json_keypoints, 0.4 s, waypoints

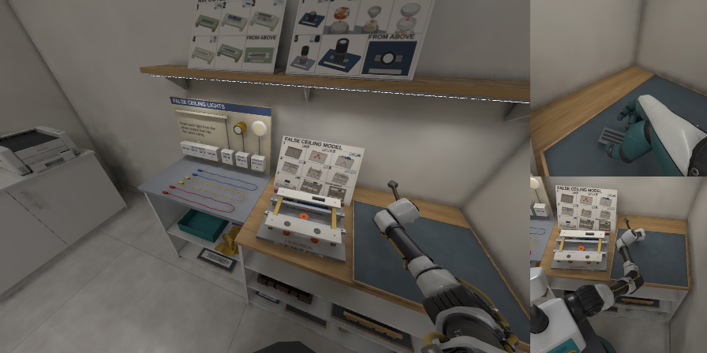R 443 -734 869, 55 -10 -83, -18 -98 0, 30, tips 15 16 125, 15 78 125, 6 44 75, -10 40 66, -21 39 60. Base. Camera 91 -33 1469, 77 -25 -59, -30 -95 1
{"arm": {"points": [376.9, -721.8, 968.2, 447.4, -709.9, 868.7, 438.3, -758.6, 868.8], "thumb": [15.3, 16.1, 124.8], "index": [15.4, 77.6, 125.3], "middle": [6.1, 43.7, 74.6], "ring": [-9.9, 40.1, 66.5], "little": [-21.1, 39.1, 59.7]}, "base": [0.0, 0.0, 0.000]}

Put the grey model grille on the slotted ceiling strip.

{"arm": {"points": [377.1, -721.5, 928.0, 447.6, -710.4, 828.4, 438.2, -758.3, 828.4], "thumb": [15.1, 16.3, 124.7], "index": [15.4, 77.8, 125.3], "middle": [6.1, 42.9, 74.1], "ring": [-10.0, 40.2, 66.7], "little": [-20.8, 39.0, 59.6]}}
